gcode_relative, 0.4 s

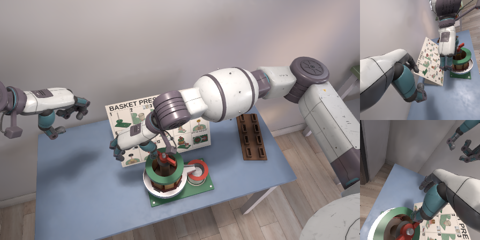R 615 174 286, 0 0 -100, 46 89 0, 84, tips 23 6 153, 30 110 155, 5 110 155. L 728 315 418, -1 -2 -100, -39 92 -1, 23, tips 24 -28 133, 25 -88 135, 8 -54 93. Base. Camera 248 231 1018, 48 -28 -83, -48 -88 3

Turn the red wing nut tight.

T1 G91 G1 X2.2 Y-47.4 Z0.4 A0.0 B0.0 C0.0 S82.3
T1 M100 (thumb) -0.8 1.2 0.0
T2 G91 G1 X0.0 Y0.0 Z0.0 A0.0 B0.0 C0.0 S23.5
